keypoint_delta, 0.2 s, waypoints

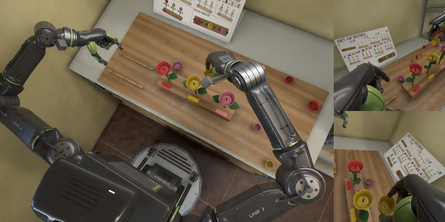R 49 753 295, -20 98 -6, -27 0 96, 23, tips 15 20 124, 15 72 125, 6 44 69, -10 41 62, -21 40 56. L -307 748 389, 40 84 -35, -73 7 -68, 45, tips 15 -6 124, 15 -87 126, 7 -44 74, -10 -40 66, -21 -40 59. Base. Camera 1017, -13 97 22, 99 14 0

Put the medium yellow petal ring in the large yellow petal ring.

R464508503496501514504501485t500503500i500496499m500500501r500500500l500500500 L500500500497501497503500503t500500500m500500499r500500500l500500500 B500500500
